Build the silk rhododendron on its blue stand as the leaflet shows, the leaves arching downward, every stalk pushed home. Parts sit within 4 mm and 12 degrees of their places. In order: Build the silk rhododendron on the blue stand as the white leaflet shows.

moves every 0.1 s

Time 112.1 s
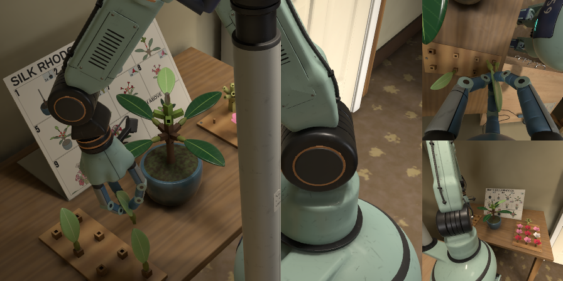C542 R464709444526597501558485420000t500495646i509506646m494503646e502581444

R526488511513462487500
R525489511513463485500
R524490512514464483500
R521491513515467481500
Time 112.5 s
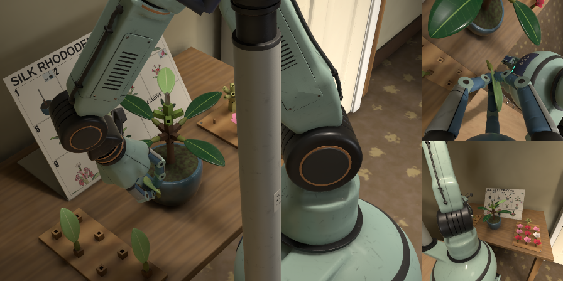C542 R475704450536586537589480458000t500495646i509506646m494503646e503580438

R520490514517469479500
R517487516518471479500
R513486518520474480500
R508484518522476481500
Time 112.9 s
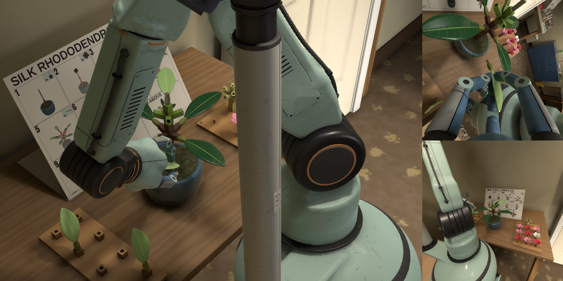C542 R481698459536559573591460488000t500495646i509506646m494503646e498583430

R503482518523477482500
R498485519521481486500
R496490519517485490500
R497496516510491494500
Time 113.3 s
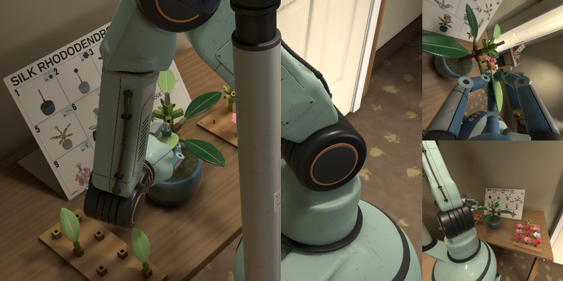C542 R480691468522530593584445498000t500495646i509506646m494503646e490589424

R499501511
R501502506501499499500
hold
hold
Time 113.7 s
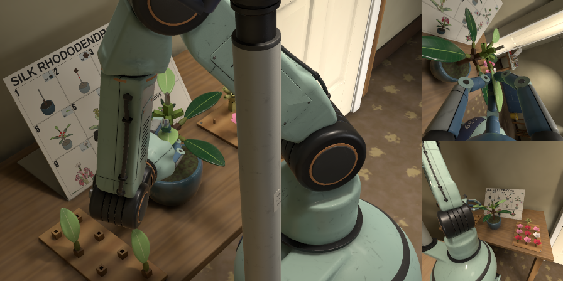C542 R480691470521528594583444498000t500495646i509506646m494503646e488590424

hold
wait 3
R500503503503500498500
R500506506505499497500
R500506508504499497500
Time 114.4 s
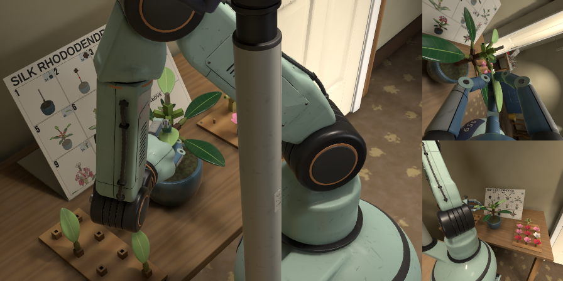C542 R480693471521524595582442497000t500495646i509506646m494503646e484593424

R500504508
hold
hold
hold
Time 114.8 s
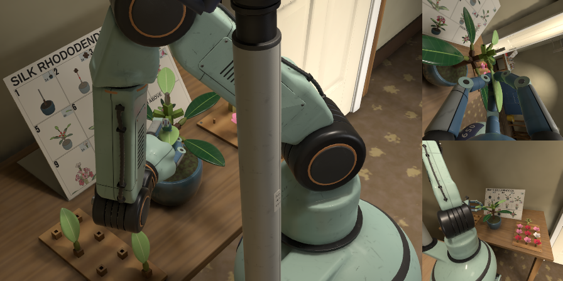C542 R480694473521523595581441496000t500495646i509506646m494503646e482594424

hold
hold
hold
hold
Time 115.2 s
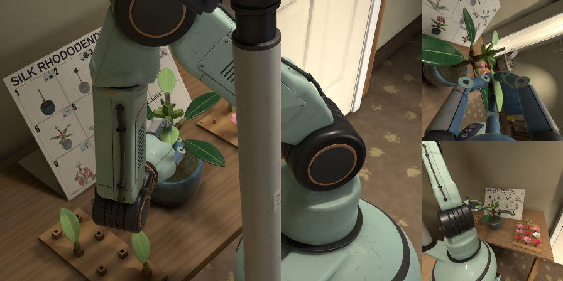C542 R480694473521523595581441496000t500495646i509506646m494503646e482594424

hold
R499503504501501500500
R498505508502502500500
R498506509503501499500
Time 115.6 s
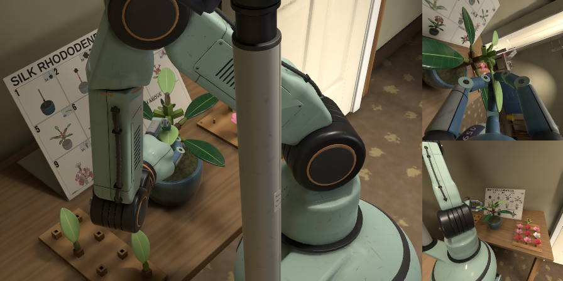C542 R480695475523521595581441494000t500495646i509506646m494503646e480596425

R499506507504500500500
R500504503
R500501500501500500500t500516490i479487485m520489485
Rt500505497i492495496m507496496
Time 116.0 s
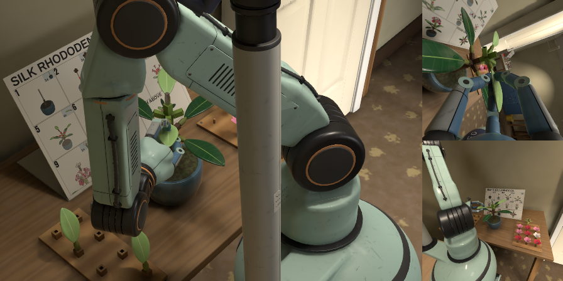C542 R479696476523518596581442492000t500495646i509506646m494504646e477599426

Rt500499500i501500500m499500500
Rt500497500i503501500m498501500
Rt500495500i504502500m496503500
Rt500486500i512506499m489507500
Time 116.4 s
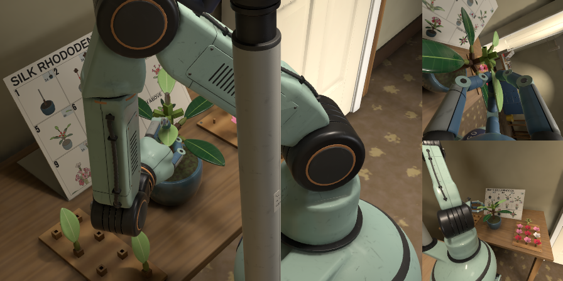C542 R479696477523518596581442492008t500490646i513508647m490505646e477599426

Rt500487500
Ri505503500
Rt500496500
hold
Ri499499500
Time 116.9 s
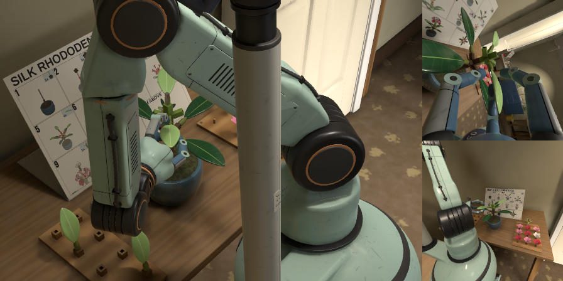C542 R479696477523518596581442492029t500478646i520512646m481511646e477599426

hold
hold
R495500495
R490500489
R484499483
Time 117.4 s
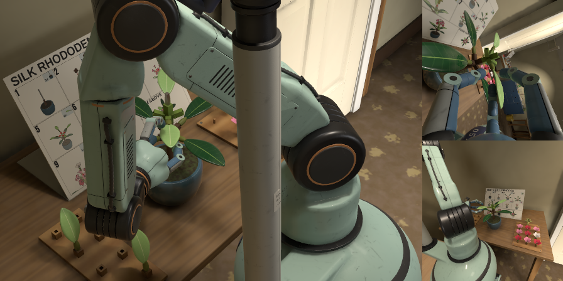C542 R476696473523518596581442492028t500478646i520511646m481511646e477599424

R482497481
R484495484
R487493488
R487493490500501501500
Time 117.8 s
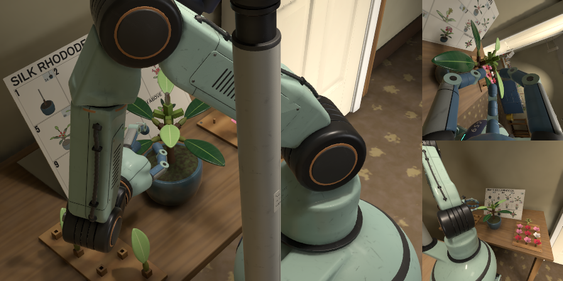C542 R470694467523518596581442492028t500478646i519511646m481511646e478599421

R487496489501502505500m499500500
R485501487502506515500
R482505485503511526500
R483508486504515534500
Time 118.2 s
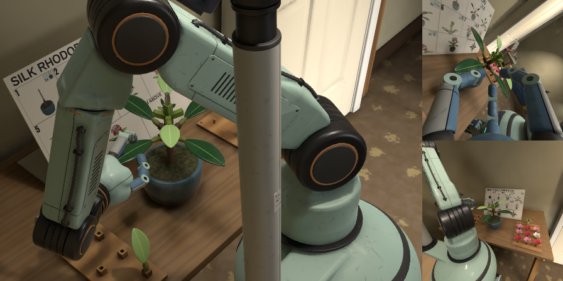C542 R464694461527521594590461482029t500478646i520511646m480511646e477601419

R485509489505517536500
R486510490506519537500
R487510491507519537500
R488510491508519536500
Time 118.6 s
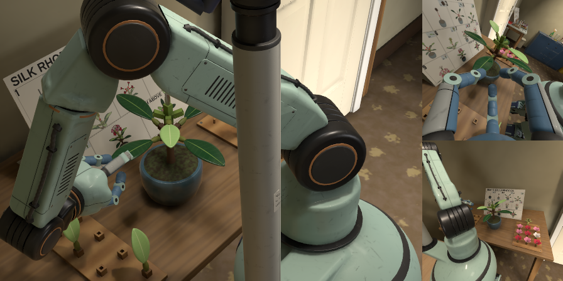C542 R458699457538531587588515456029t500478646i520511646m480511646e474603420

R488510491509520536500
R488510490509521535500
R488511490510522534500
R487512489511523534500
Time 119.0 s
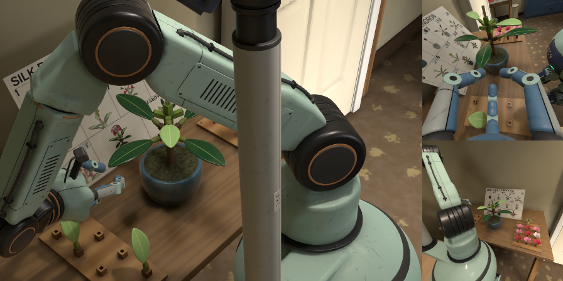C542 R452704451546543578543566439029t500478646i520511646m480511646e472606420

R487512488512523533500
R486512488512524531500
R486514488512524531500
R485515488512525530500
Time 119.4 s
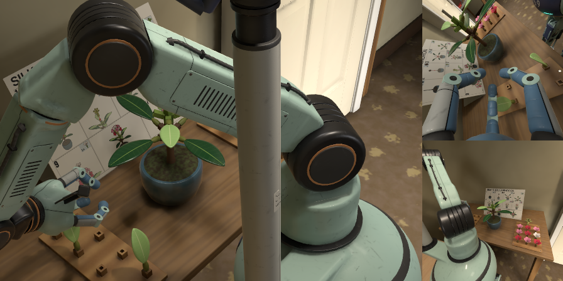C542 R447709446549551571493583445029t500478646i520511646m480511646e468610420

R484515488513526530500
R482515489513527529500
R481515490513528528500
R480515491513528527500
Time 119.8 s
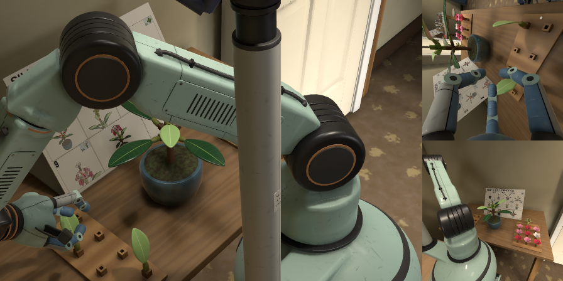C542 R439716441552560561440576476029t500478646i520511646m480511646e464616421

R479516492513529527500
R478516493512530526500
R478517495512531525500
R479516498512531524500
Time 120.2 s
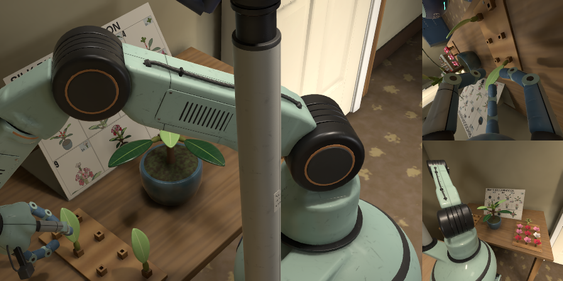C542 R429725437552570548415543529029t500478646i520511646m480511646e460622423

R481516500511531523500
R487515504509527519500
R493514508507520514500
R498510507504512508500
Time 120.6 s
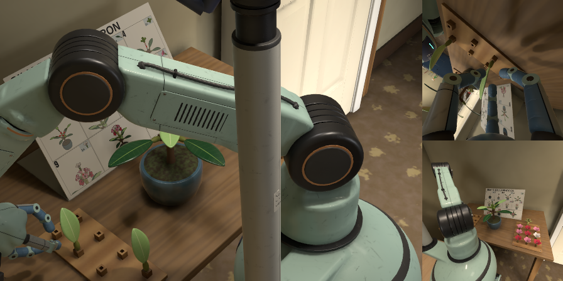C542 R424731439549577540424516563029t500478646i520511646m480511646e458626426

R502505506502505503500
R503502503
hold
hold
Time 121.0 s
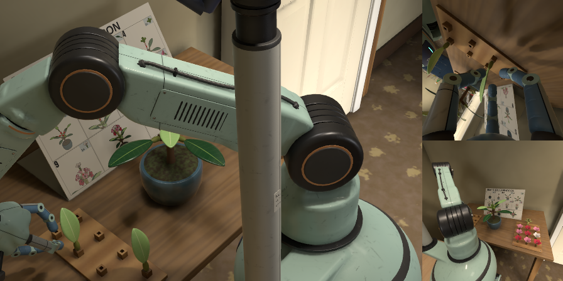C542 R425732440549578539425514565029t500478646i520511646m480511646e458626427

hold
hold
R506503506499500500500
R513506512499500499500
R515508514
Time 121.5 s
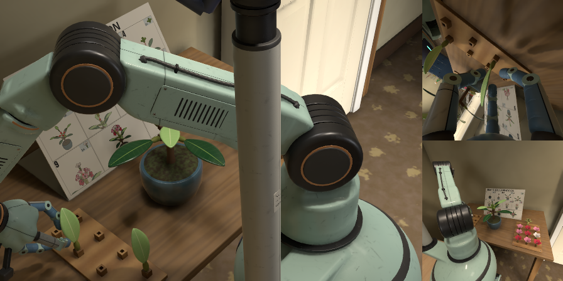C542 R427733442550578539425515565029t500478646i520511646m480511646e459625429

R515508513
R513506510
R509504507
R505502504
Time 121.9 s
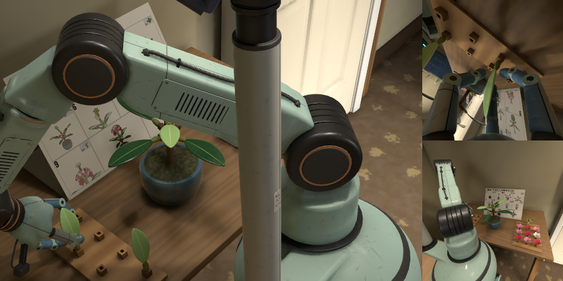C542 R433736447550578539425516565029t500478646i520511646m480511646e459623432

hold
hold
Rt500504500i496498500m504498500
hold
Rt500504500i496498500m504498500
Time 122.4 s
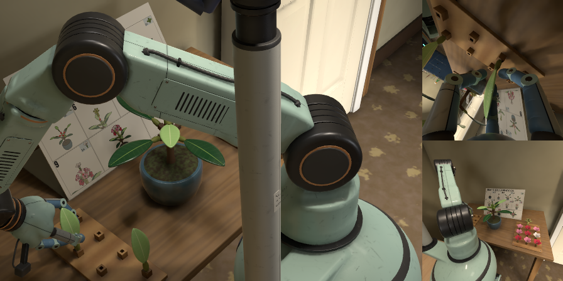C542 R433736447550578539425516565023t500480646i517510646m483510646e460623432

Rt500504500i496498500m504498500
Rt500504500i496498500m504498500
Rt500504500i496497500m504498500
Rt500504500i496497500m504498500
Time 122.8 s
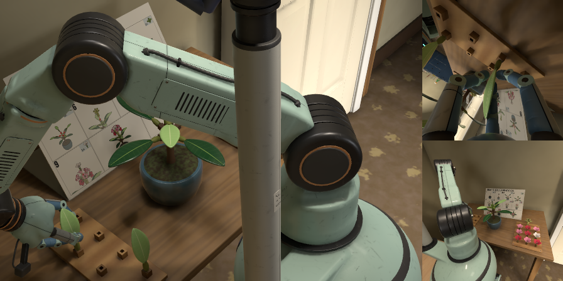C542 R433736447550578539425516565014t500485646i513508647m487508647e460623432

Rt500504500i496497500m504498500
Rt500504500i496498500m504498500
Rt500504500i495498500m504497500
Rt500499500i499500500m505497500
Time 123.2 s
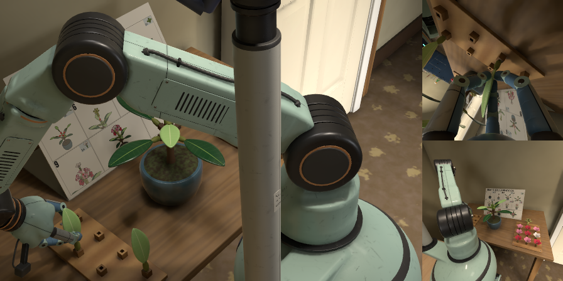C542 R433736447550578539425516565006t500489647i509506647m491506647e460623432

Rt500507496i491494494m510494494
Rt500516491i482488486m518489486
Rt500523486i475484479m523486479
Ri476485480m522486481
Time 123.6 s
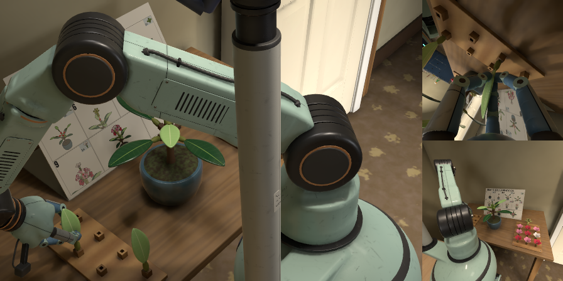C542 R433736447550578539425516565000t500490646i505504645m495504645e460623432

hold
Rm523486481
Rt500520488
hold
R500498500
R500493501
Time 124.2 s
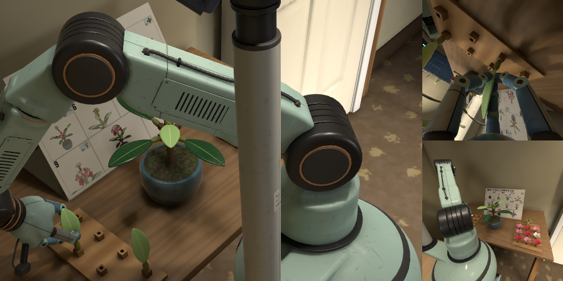C542 R433736447550578539425516565000t500491646i505504645m495504645e460622432

R499487501
R499484502
R499481504499498499500
R502479515497492493500
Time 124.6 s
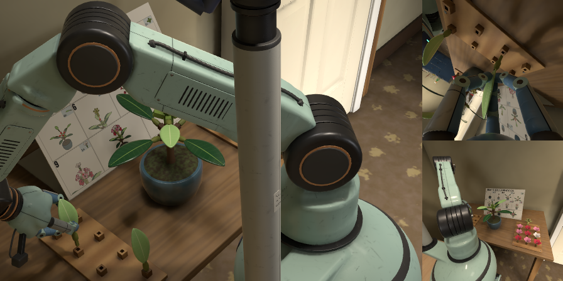C542 R433729448550578539425516564000t500491646i505504645m495504645e462618433

R505477528496485488500
R509478538494480483500
R512478543494477478500
R513475543494476476500
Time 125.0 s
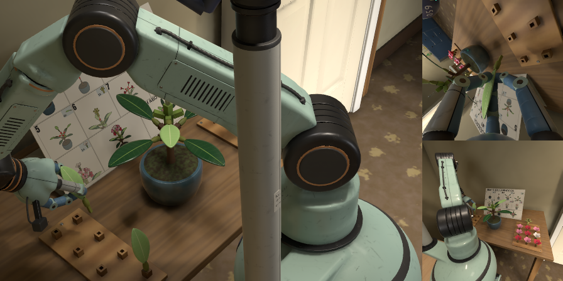C542 R437719464555569547417540539000t500491646i505504645m495504645e464615438

R514471541494476475500
R515466538495478473500
R515462535497481472500
R515463534497485470500
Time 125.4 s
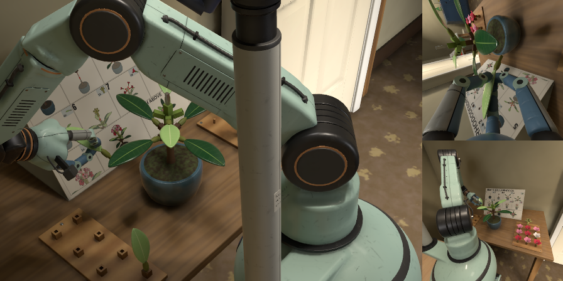C542 R443704481561551561432572509000t500491646i505504645m495504645e467611443

R517467533497488469500
R520476528497492473500
R523485522497496479500
R518495512499499488500
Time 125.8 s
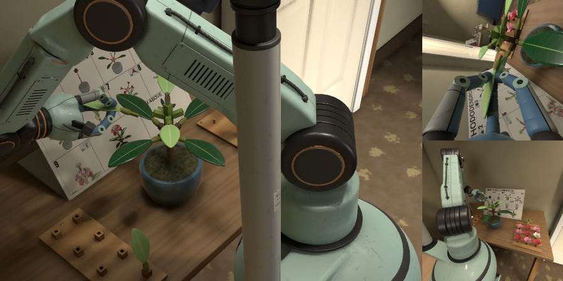C542 R451693493569529567463593497000t500491646i505504645m495504645e468611448

R512501504
hold
R501501500
hold
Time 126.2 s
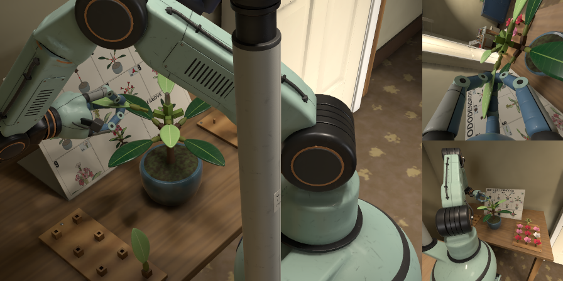C542 R455693495570526567467594497000t500491646i505504645m495504645e468611448

hold
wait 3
R504501499499500499500
R507503499
R508503500
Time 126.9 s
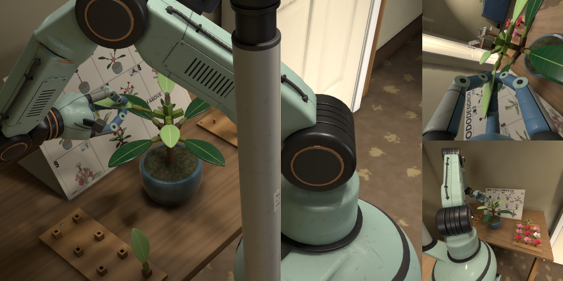C542 R456693494570526567468595496000t500491646i505504645m495504645e468610448

R508503500
R505502500
hold
hold
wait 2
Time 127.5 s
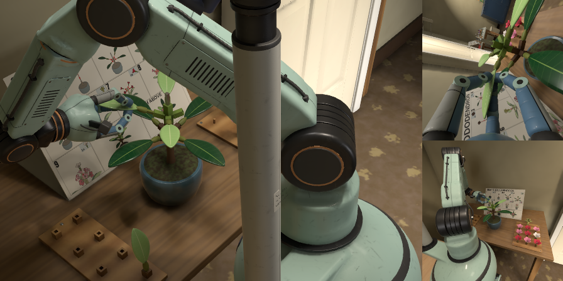C542 R458694494570526566468595496000t500491646i505504645m495504645e468610449

hold
hold
R503503501499500498500
R507505501499500496500
R508506501500500495500
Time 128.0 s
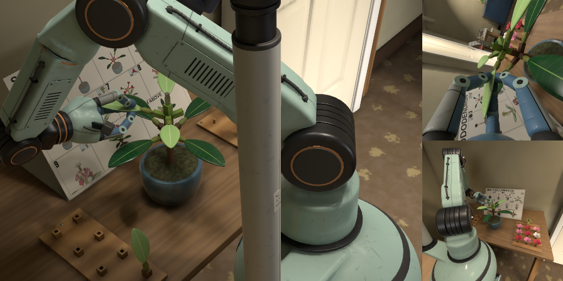C542 R460696495571524566472596496000t500491646i505504645m495504645e468611449

R506505501500500496500
R503503500500500498500
R500501500t500515491i482488486m518489486
R500500500t500505497i494496496m507496496
